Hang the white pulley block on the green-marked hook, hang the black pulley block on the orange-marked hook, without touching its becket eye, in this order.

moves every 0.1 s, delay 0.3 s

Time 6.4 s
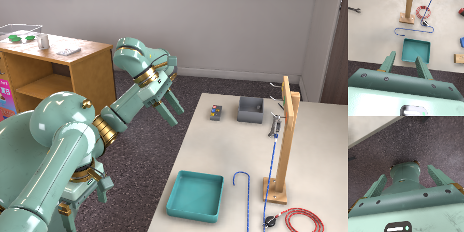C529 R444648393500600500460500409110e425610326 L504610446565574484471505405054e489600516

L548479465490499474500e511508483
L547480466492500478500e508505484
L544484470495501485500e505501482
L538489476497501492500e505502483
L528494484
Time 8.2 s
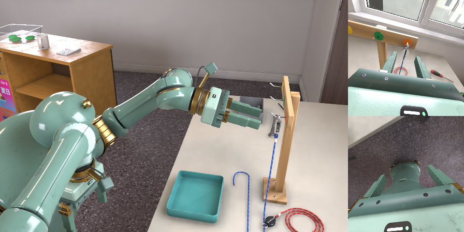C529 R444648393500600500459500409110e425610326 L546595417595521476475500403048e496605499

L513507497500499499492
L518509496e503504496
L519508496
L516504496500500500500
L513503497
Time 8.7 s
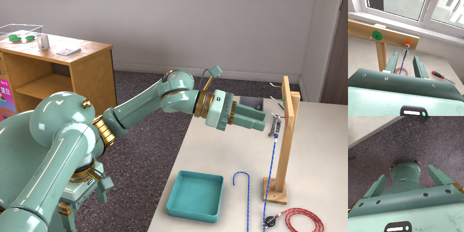C529 R444648393500600500459500409110e425610326 L551598416595521477477500403040e497606498

L507501499
L501500500500500499497
hold
L499499500500500500500
L500499501500500500463
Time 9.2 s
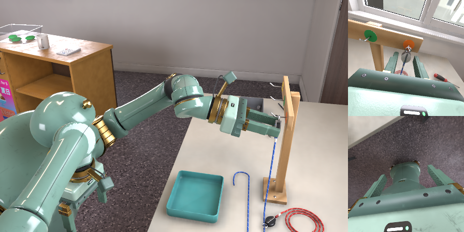C529 R444648393500600500460500409110e425610326 L557599414595521477477500403040e499608496

hold
hold
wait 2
L497497500501500506500
L495495500502500511500
L492495501503500514500
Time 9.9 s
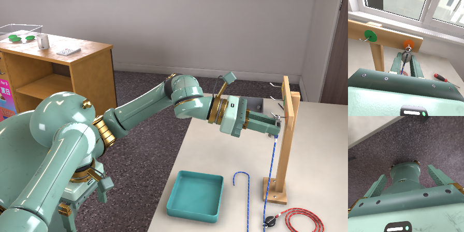C529 R444648393500600500459500409110e425610326 L557599414595520477477501403023e499608496

L489496502503500515500
L487493503503500514500
L485491503503500512500
L483489506502500507500
L482488511500500502500
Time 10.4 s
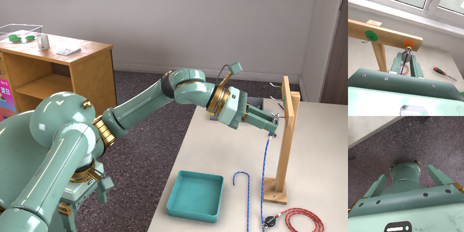C529 R444648393500600500459500409110e425610326 L554598415588542479477500403023e495602492

L492493524500500501500
L505497535
L511500540
L510500539
L507500530
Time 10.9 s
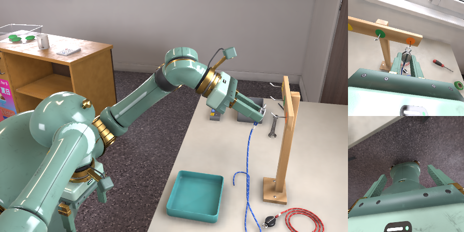C529 R443648393500600500460500409110e425610326 L548593422584550480476500403023e492599500

L504500519
L502499509
hold
hold
hold
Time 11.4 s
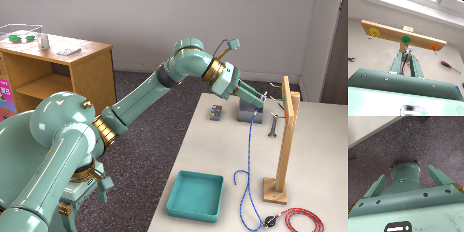C529 R444648393500600500459500409110e425610326 L552594438584550479476500403023e492603511

hold
hold
hold
hold
hold
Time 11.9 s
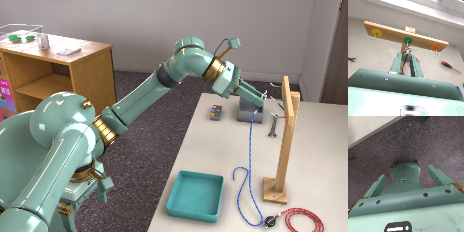C529 R444648393500600500460500409110e425610326 L553594438584550480476500403023e492602511

L504503500
L509507500500501499500
L511508499499501498500
L510506498498500496500
L509505498498500493500
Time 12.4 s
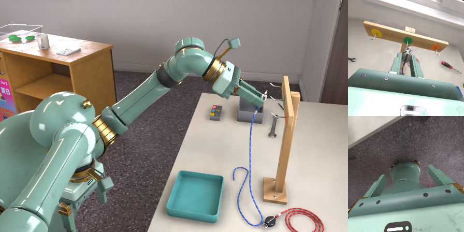C529 R443648393500600500460500409110e425610326 L554595438584550480476500403023e493604511

L509504498498500491500
L509503499498500489500
L509502499497500487500
L507502498497500487500
L505501498497500489500e506514504
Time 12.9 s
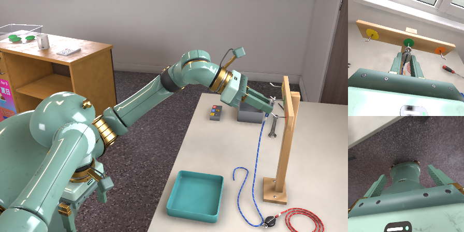C529 R444648393500600500460500409110e425610326 L560598437589540478476500403023e496609513

L502500499498500493500
hold
hold
hold
L500499500500500501525
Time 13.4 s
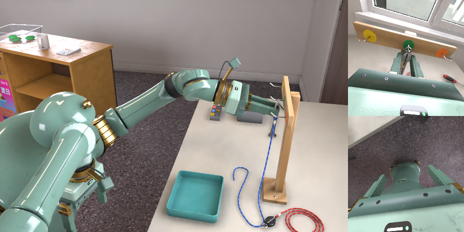C529 R444648393500600500459500409110e425610326 L563599436595522476476500403023e498615515

hold
hold
hold
hold
hold
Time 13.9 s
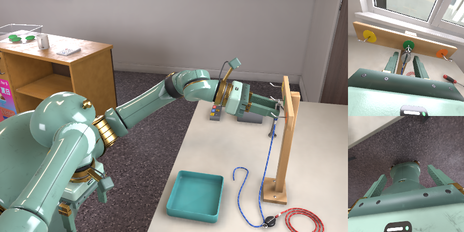C529 R444648393500600500459500409110e425610326 L563599436594523476476500403048e498614515

hold
hold
hold
hold
L490500502500500499500
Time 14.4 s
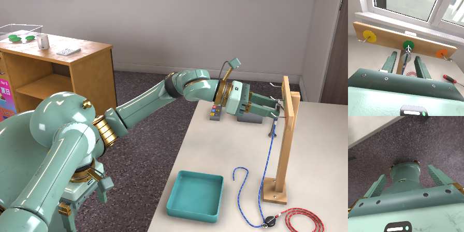C529 R444648393500600500460500409110e425610326 L563599436594523476476500403048e498614515

L480503502
L471510498500498503500
L467519490499495509500
L472530480498491517500
L480538473498487523500
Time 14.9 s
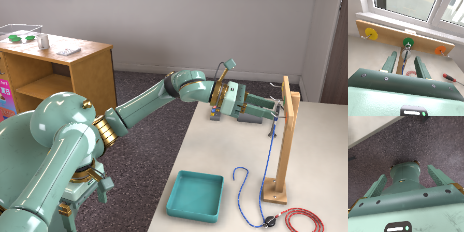C529 R444648393500600500460500409110e425610326 L558600436595522477476499403048e497613517

L489542468498485525500
L495542467498484525500
L500543468498483524500
L503542468499482523500
L507542469500482523500
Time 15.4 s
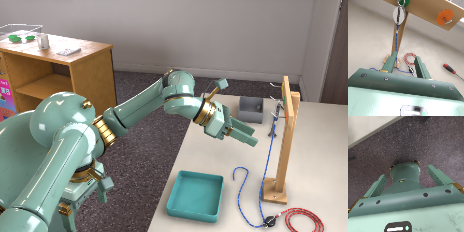C529 R444648393500600500460500409110e425610326 L547619423584554494499491400048e498607494

L509542471500483521500
L511540476500487515500
L512536482500492509500
L511526490500496504500
L508517496
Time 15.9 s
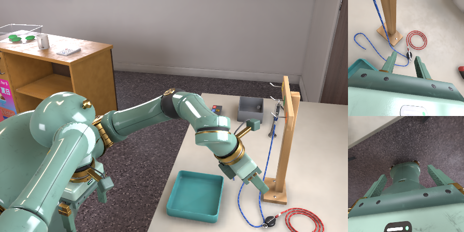C529 R444648393500600500459500409110e425610326 L550643407552584517534498406048e496614462

L505508500
hold
L500499500
hold
L500500500500500500497
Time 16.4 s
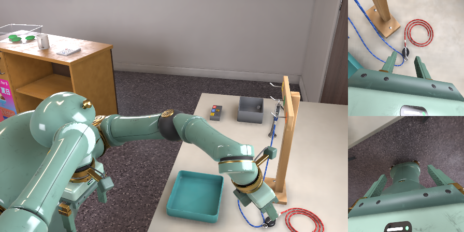C529 R444648393500600500460500409110e425610326 L554654403546586520540500408048e495620455

L502506501
L504513502500501500496
L507518503
L508520504
L507517504
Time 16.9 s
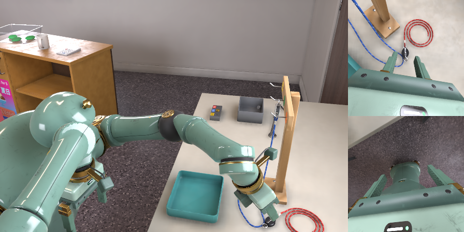C529 R444648393500600500459500409110e425610326 L555655403546586520540500408045e496621455

L505512503
L503505502
L501501501500500500497
hold
L499499500500500500463
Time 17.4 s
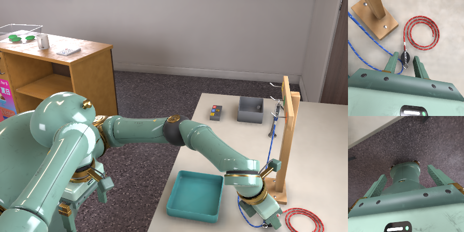C529 R444648393500600500460500409110e425610326 L559664405546586520539500408041e499626457

hold
hold
hold
hold
hold
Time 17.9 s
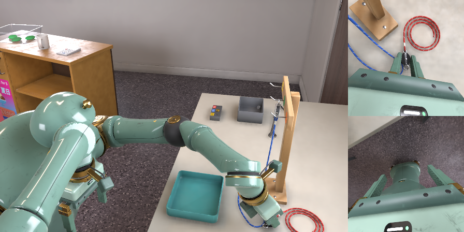C529 R444648393500600500460500409110e425610326 L559665405546586520539500408023e499626457

L497490500
L495480500499499500500
L491468501497496499500
L488461503495493497500
L487462504491486495500
L488469504487480493500
L490474504484478492500
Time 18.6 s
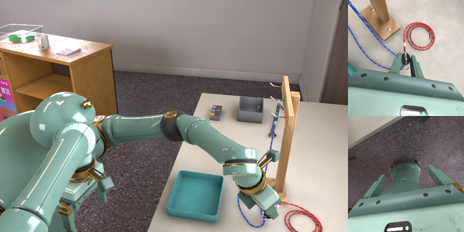C529 R444648393500600500460500409110e425610326 L557655405546587519542497409023e497622457

L492476505483477492500
L492478505483477493500
L492478504483477493500
L492479505482477493500
L492478505482478493500e497488514
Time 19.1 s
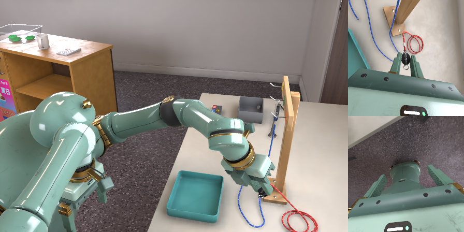C529 R444648393500600500460500409110e425610326 L551640407552585514570468436023e496613463

L492478506482478494500e495485512
L491478505482478494500e496489511
L492479505481478494500
L492478506481478495500
L492478506480478496500
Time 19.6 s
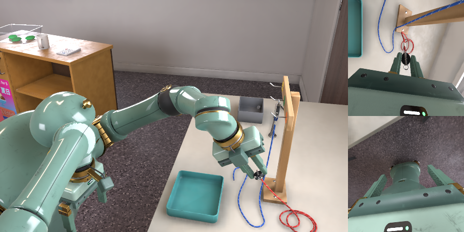C529 R444648393500600500460500409110e425610326 L547628409557582509582445484023e495607470

L492478506480478495500e496491510
L493479506480479495500
L493478506480479496500
L493478506480479497500
L493478506480479496500e494491508
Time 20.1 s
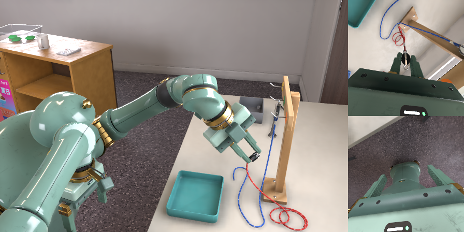C529 R444648393500600500460500409110e425610326 L543616413563578503570443543023e494602476

L494477506479480496500e494490508
L494474507479481497500e495492507
L497470508482483498500
L500468508485487498500
L505476505491492499500
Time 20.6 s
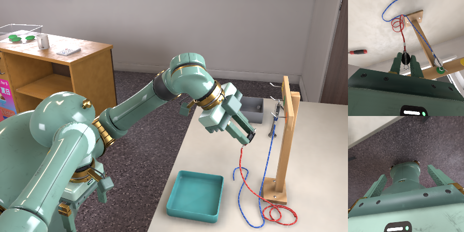C529 R444648393500600500460500409110e425610326 L540604416567574497542465584023e491598480

L509486502
L507494499
L502497500
hold
hold
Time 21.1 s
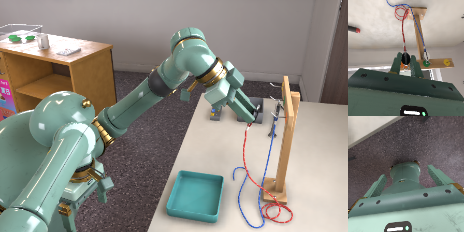C529 R444648393500600500459500409110e425610326 L543593418568573496530477593023e488595477

hold
L506502499501500500500
L512505497502501501500
L515507496
L514506497
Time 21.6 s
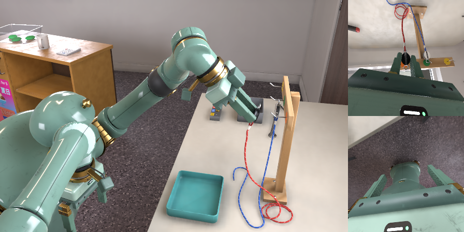C529 R444648393500600500460500409110e425610326 L544593418568573496530476592023e488595476

L511505498500500498500
L509505498499500495500
L508505499499500493500e507505510
L508505499498500492500
L509503498497500489500
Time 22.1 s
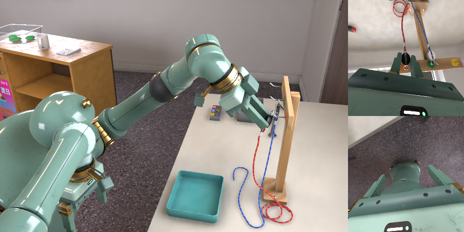C529 R444648393500600500460500409110e425610326 L551597416570572496531475592023e490598474

L509502498496500487500
L507502499497500488500e506505515
L505501499498500490500
L502500499498501494500
hold
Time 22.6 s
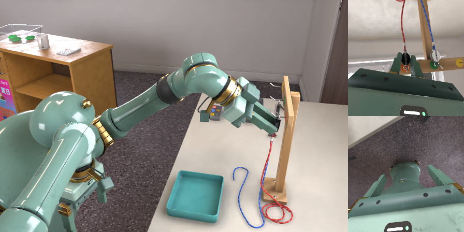C529 R444648393500600500459500409110e425610326 L556600415582556493525474593023e494602481

L499499501500500500500
hold
L499499500
L500499500500500500525
hold
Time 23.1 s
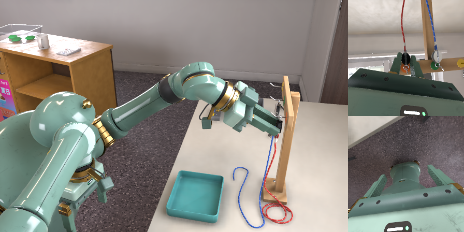C529 R444648393500600500460500409110e425610326 L557600415585552492524474593023e495603483

hold
hold
L497499501500500500505
L490498503
L480495505500500500518
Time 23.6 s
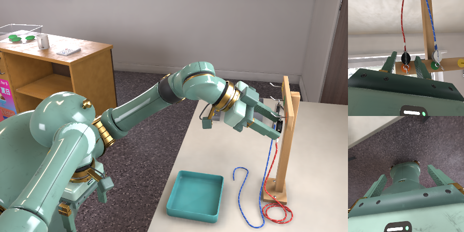C529 R444648393500600500460500409110e425610326 L557600415585552492524474593048e495603483

L468491508
L458488510500500500528
L454485512
L456484511500499500511
L466487509
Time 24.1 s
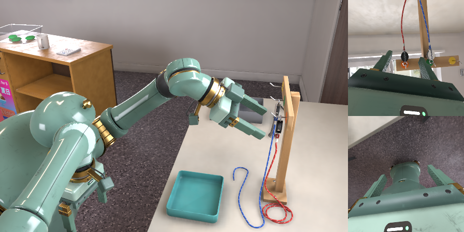C529 R444648393500600500459500409110e425610326 L544597418585552492525474593100e492598488

L478491506
L489495503
hold
hold
hold
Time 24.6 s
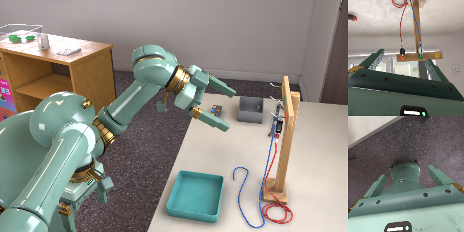C529 R444648393500600500459500409110e425610326 L529591422586551493524474594110e486591493

hold
hold
hold
hold
hold
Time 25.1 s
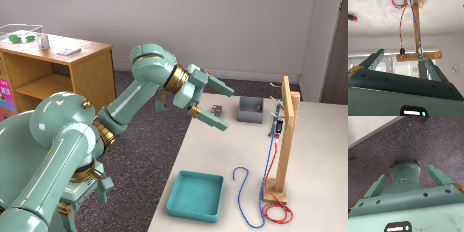C529 R444648393500600500460500409110e425610326 L529591422585552493524474594110e486591492

hold
hold
hold
hold
hold
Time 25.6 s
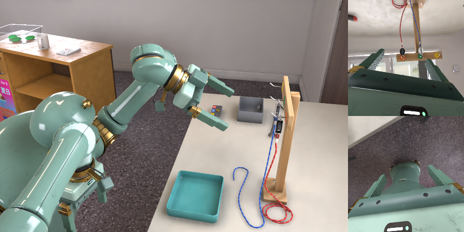C529 R444648393500600500460500409110e425610326 L529591422585552493524474594110e486591492

done
